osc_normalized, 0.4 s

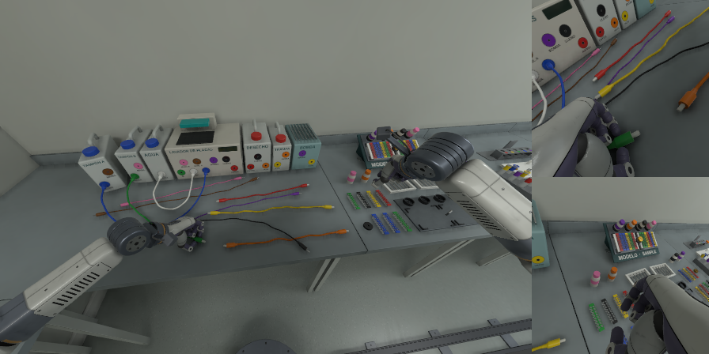R 528 -342 197, 19 22 -96, 74 -67 0, 13, tips 17 27 106, 17 67 108, 7 44 74, -10 40 66, -21 39 60. L 433 235 -2, -8 -28 -96, -96 29 0, 8, tips 17 -30 107, 18 -63 108, 6 -44 74, -10 -40 66, -21 -39 60. Base. Head 0 43. Camera 132 0 581, 73 0 -68, 0 -100 0

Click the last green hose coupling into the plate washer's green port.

[0.000, 0.000, 0.000, 0.000, 0.000, 0.000, 0.72, 0.000, 0.000, 0.000, 0.000, 0.000, 0.000, 0.000, 0.000, 0.000, 0.000, 0.000, 0.000, 0.000, 0.000, 0.000, 0.004, 0.000, 0.015, 0.000, 0.000, 0.000, 0.84, 0.000, 0.000, 0.000, 0.000, 0.000, 0.000, 0.000, 0.000, 0.000, 0.000, 0.000, 0.000, 0.000, 0.000, 0.000, 0.000, 0.000, 0.000, 0.000, 0.000]
